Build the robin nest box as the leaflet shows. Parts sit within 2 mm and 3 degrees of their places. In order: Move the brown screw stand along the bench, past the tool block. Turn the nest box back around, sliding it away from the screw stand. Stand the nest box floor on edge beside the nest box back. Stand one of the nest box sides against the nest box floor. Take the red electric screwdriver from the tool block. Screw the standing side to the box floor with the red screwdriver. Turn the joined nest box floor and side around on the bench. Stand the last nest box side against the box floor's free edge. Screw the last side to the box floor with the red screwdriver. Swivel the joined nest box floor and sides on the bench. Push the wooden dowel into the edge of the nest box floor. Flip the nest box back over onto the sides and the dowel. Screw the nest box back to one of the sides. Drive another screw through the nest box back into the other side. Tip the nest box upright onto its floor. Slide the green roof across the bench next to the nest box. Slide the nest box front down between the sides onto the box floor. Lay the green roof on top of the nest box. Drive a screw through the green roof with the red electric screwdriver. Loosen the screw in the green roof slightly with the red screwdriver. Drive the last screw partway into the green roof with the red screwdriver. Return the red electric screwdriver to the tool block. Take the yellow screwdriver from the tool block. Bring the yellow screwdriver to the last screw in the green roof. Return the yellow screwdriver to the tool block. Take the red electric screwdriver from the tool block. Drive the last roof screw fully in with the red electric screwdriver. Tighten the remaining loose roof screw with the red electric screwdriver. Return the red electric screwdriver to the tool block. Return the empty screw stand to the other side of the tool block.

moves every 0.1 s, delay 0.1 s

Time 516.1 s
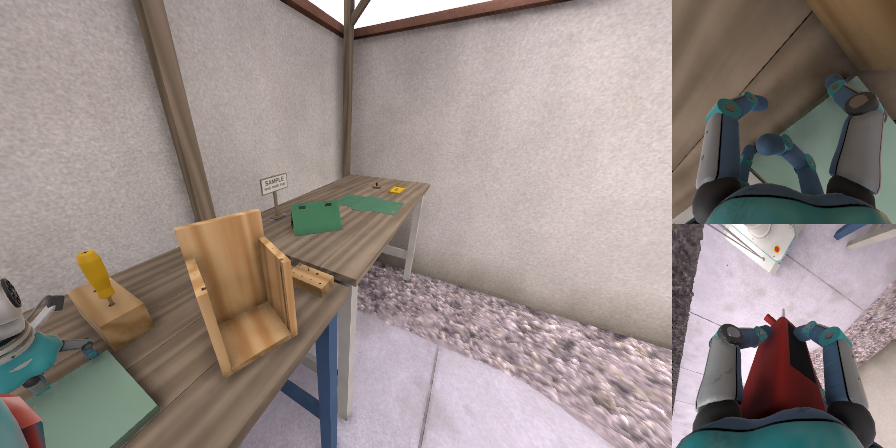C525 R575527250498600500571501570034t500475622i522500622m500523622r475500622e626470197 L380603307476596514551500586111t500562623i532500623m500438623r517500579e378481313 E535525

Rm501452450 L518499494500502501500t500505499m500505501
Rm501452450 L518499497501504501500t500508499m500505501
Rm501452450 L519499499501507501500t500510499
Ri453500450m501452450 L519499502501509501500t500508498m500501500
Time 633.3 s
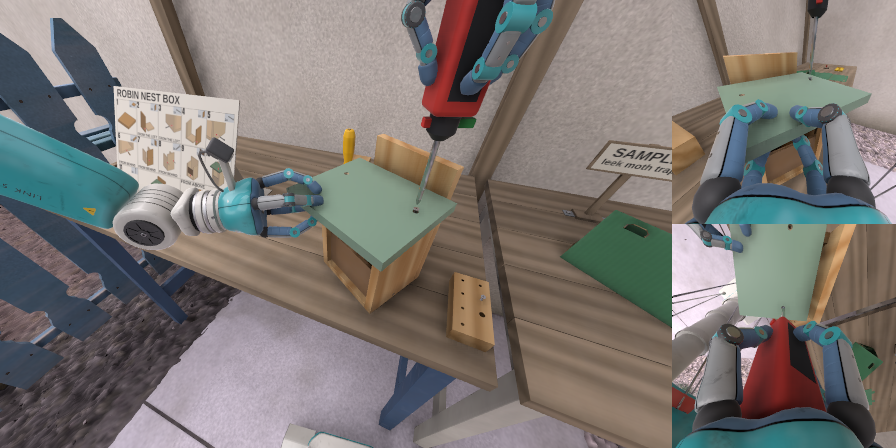C542 R528510308498600500600502503035t500476622i522500622m500523622r474500622e594460276 L493551315599501513511430430017t500518622i519500622m500487623r487500622e390498297 E512542

R499491496500486500500 L500498500500501499500i454499445r543499441
R499491491501483500500 L500498502500502499500t500467474i454499445r543499441
R497492486501481499500 L501498502501503499500i454499445r543499441
R497494483500481499500 L501498502501503500500i454499445r543499441
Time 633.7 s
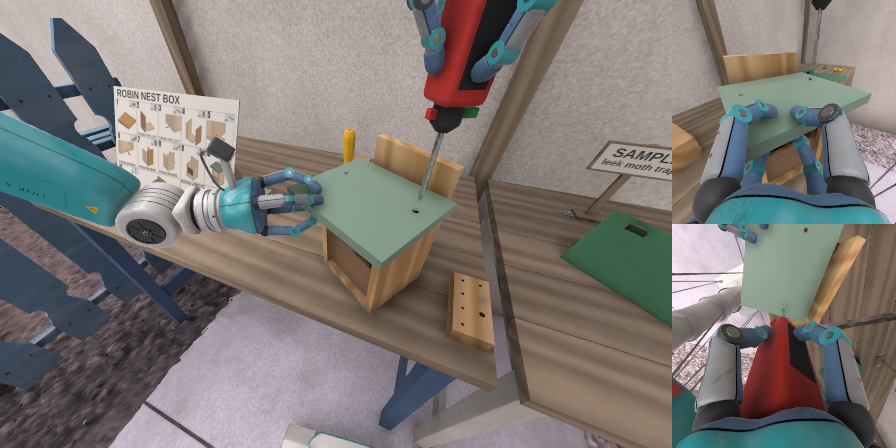C542 R528507306498600500597502524035t500476622i522500622m500523622r474500622e595459276 L493551316599501512509429430017t500518622i519500622m500487623r487500622e392498298 E512542

R497495479500481500500 L501498502500503500500i454499445r543499441
R497497476500481500500 L501498502500503499500i454499445r543499441
R497498475500481500500 L501498502500502499500i454499445r543499441
R497498475500481500500 L500498502500502499500i454499445r543499441
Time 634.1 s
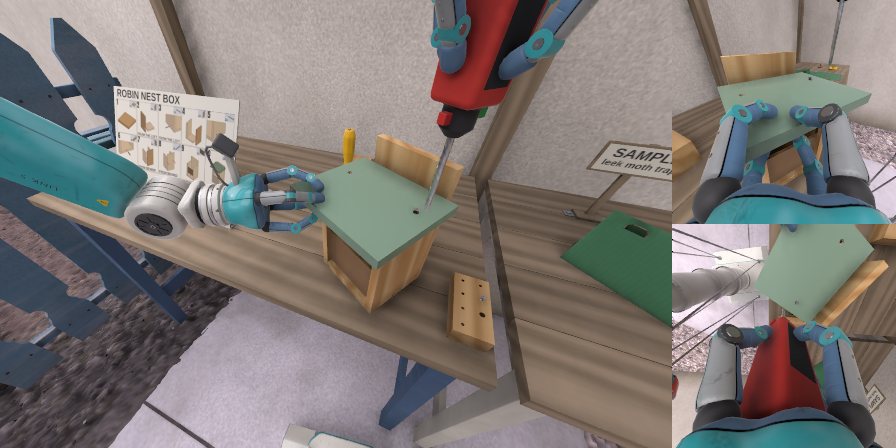C542 R526506298498600499586502551035t500476622i522500622m500523622r474500622e596459275 L494551318600502507506430429017t500518622i519500622m500487623r487500622e394496300 E512542

R497497476500481500500 L500498501500502499500i454499445m500544438r543499441
R497497476500481500500 Li454499445r543499441
R497498476500481500500 L500498500500501499500i454499445r543499441
R495499476500481499500 Li454499445r543499441
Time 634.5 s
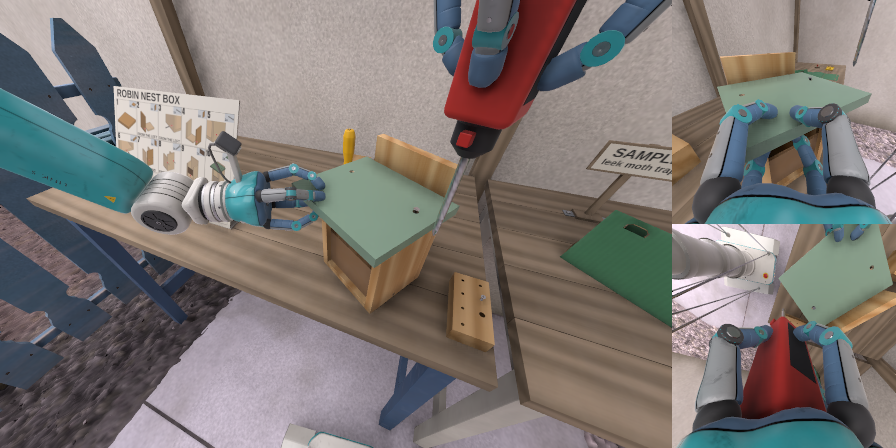C542 R525506288498600499568502573034t500476622i522500622m500523622r474500622e597459275 L494551318600501505505430429017t500518622i519500622m500487623r487500622e395496301 E512542

R496500478500481499500 Li454498445r543499441
R497503482500481500500 Li454498445r543499441
R498507487500481500500 Li454498445r543499441
R499511492500481500500 Li454498445r543499441
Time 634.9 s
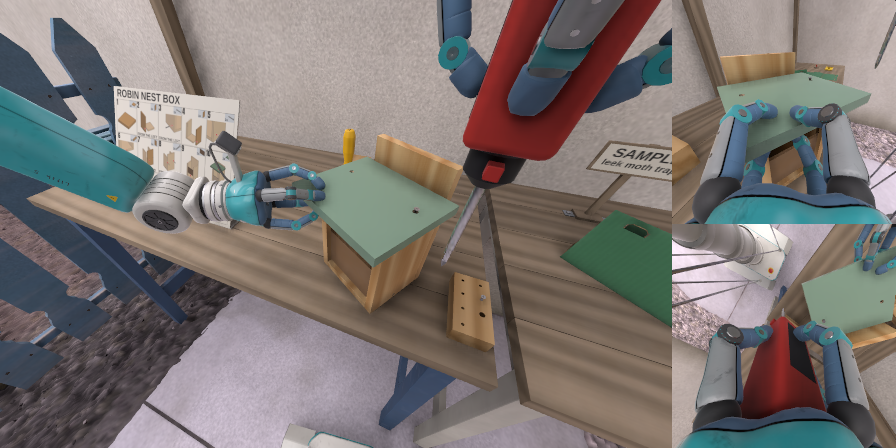C542 R523508280499600499545501589034t500476622i522500622m500523622r474500622e596461276 L494551319600501504504429429017t500518622i519500622m500487623r487500622e395496301 E512542

R499514496500481500500 Li454498445r543499441
R499516498500481500500 Li454498445r543499441
R499517499500481500500 Li454498445r543499441
R500517499500481500500 Li454498445r543499441
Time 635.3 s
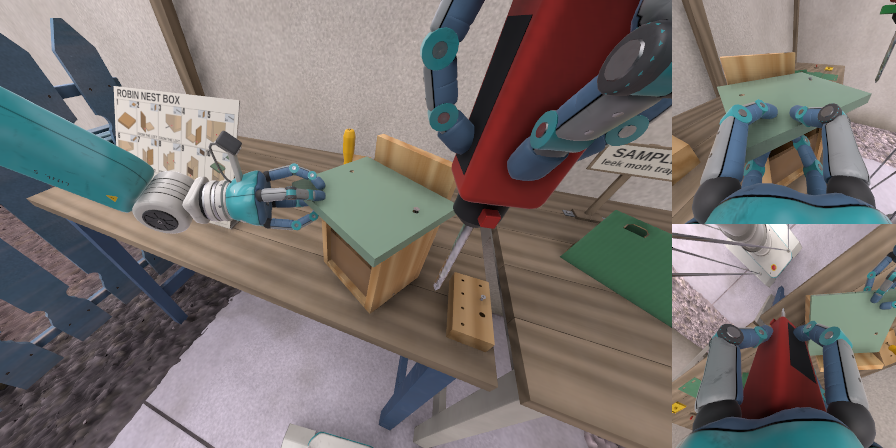C542 R523515279499600499517501598034t500476622i522500622m500523622r474500622e595467276 L494551319600501504504429429017t500518622i519500622m500487623r487500622e395496301 E512542

R500517500500481500500 Li454498445r543499441
R500517500500481500500 Li454498444r543499440
R499517500500481500500 Li454498444r543499440
R499517500500481500500 Li454498444r543499440
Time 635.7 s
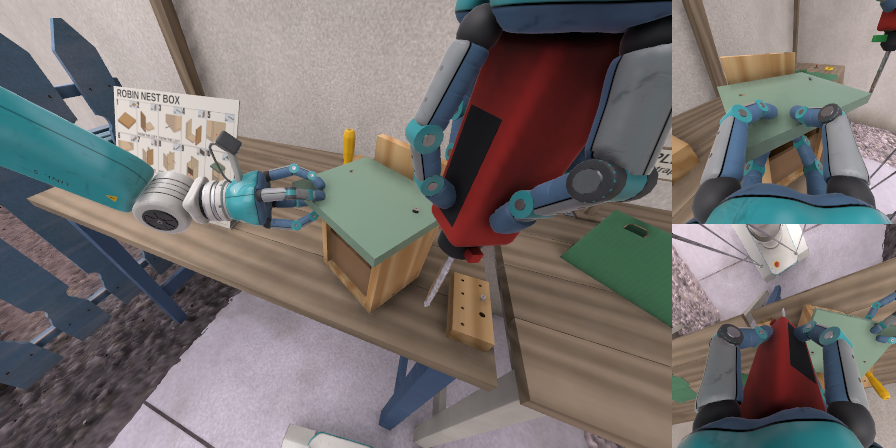C542 R523523279500600498489502599034t500476622i522500622m500523622r474500622e595472276 L494551319600501504504429429017t500518622i519500622m500487623r487500622e395496301 E512542

R499517500500481500500 Li454498444r543499440
R499516498501481500500 Li454498444r543499440
R499516498501482500500 Li454498445r543499441
R499516500500483500500 Li454498445r543499441
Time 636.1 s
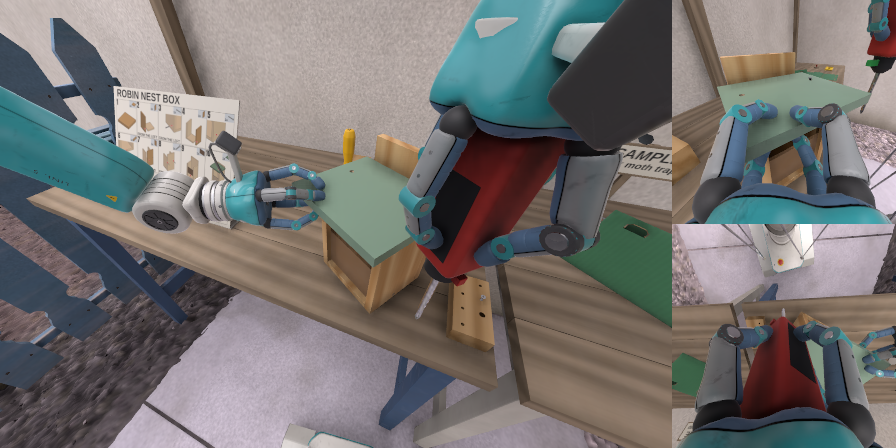C542 R522531279500600499461501592034t500476622i522500622m500523622r474500622e595476276 L494551319600501504504429429017t500518622i519500622m500487623r487500622e395496301 E512542

R498514502500485500500 Li454498445r543499441
R497512503500489500500 Li454498445r543499441
R496509505500493500500 Li454498445r543499441
R496506505 Li454498445r543499441
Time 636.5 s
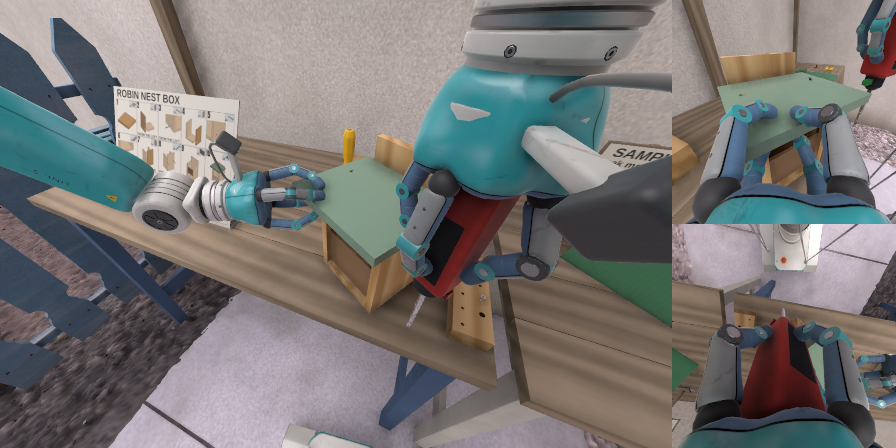C542 R522538280500600499445501584034t500476622i522500622m500523622r474500622e594479276 L494551319600501505504429429017t500518622i519500622m500487623r487500622e395496301 E512542

R496503503501499500500 Li454498445r543499441
R497501501 Lt500467475i454498445r543499441
R498500501 Li454498445r543499441
Li454498445r543499441
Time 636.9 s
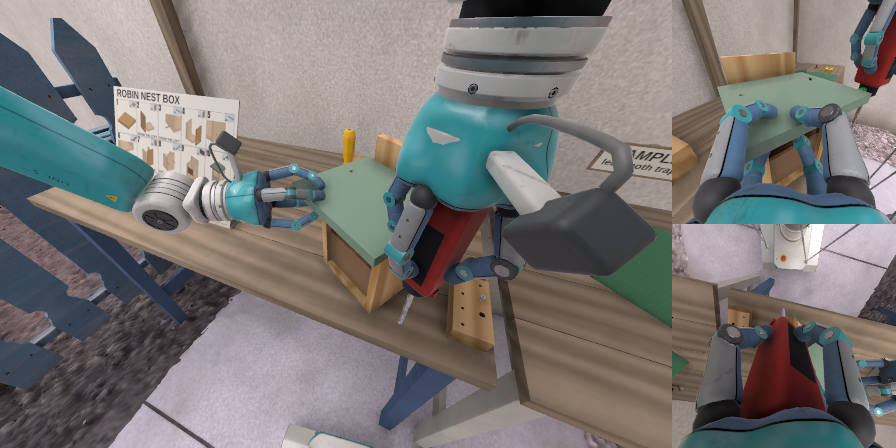C542 R520540282501600499442501582034t500476622i522500622m500523622r474500622e592480276 L494551319600501504504429429017t500518622i519500622m500487623r487500622e395496301 E512542

Li454498445r543499441
Li454498445r543499441
Li454498445r543499441
R499498499 Li454498445r543499441
R498498500 Li454498445r543499441
R497498502 Li454498445r543499441
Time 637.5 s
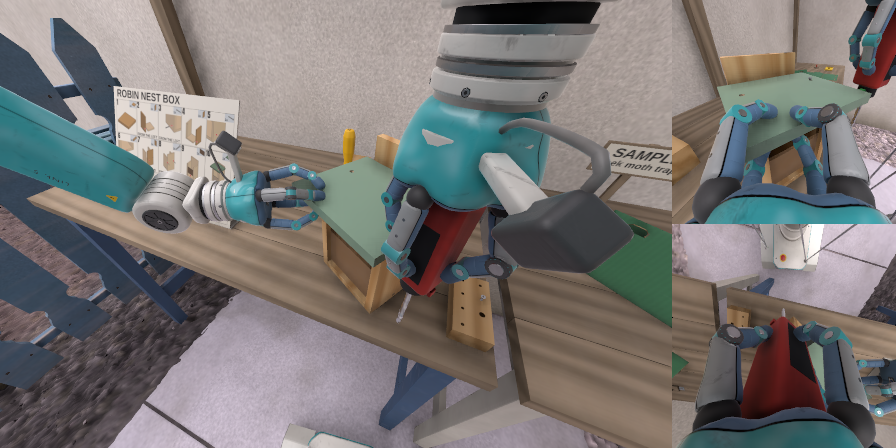C542 R520541283501600499442501582034t500476622i522500622m500523622r474500622e592480276 L494551319600501504504429429017t500518622i519500622m500487623r487500622e395496301 E512542

R497497503 Li454498445r543499441
R497497503 Li454498445r543499441
R497498502 Li454498445r543499441
R497498502 Li454498445r543499441
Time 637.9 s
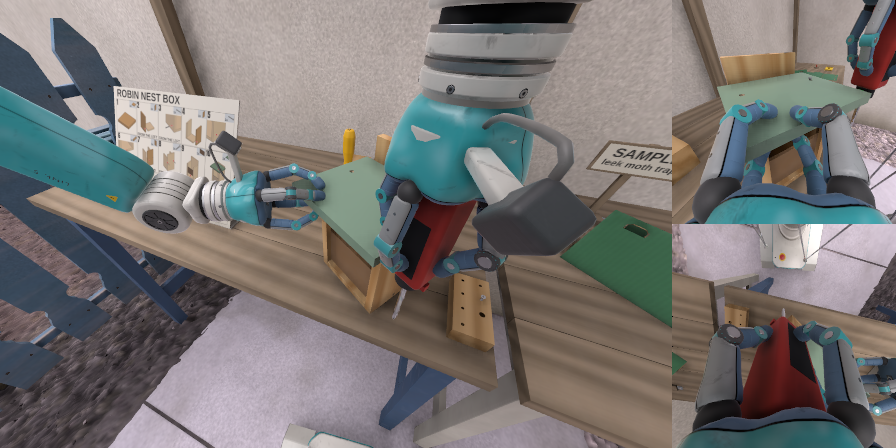C542 R519541284501600499443501582034t500475622i522500622m500523622r474500622e590480277 L494551319600501505504429429017t500518622i519500622m500487623r487500622e395496301 E512542

R497498503 Li454498445r543499441
Li454498445r543499441
R498498501 Li454498445r543499441
Li454498445r543499441
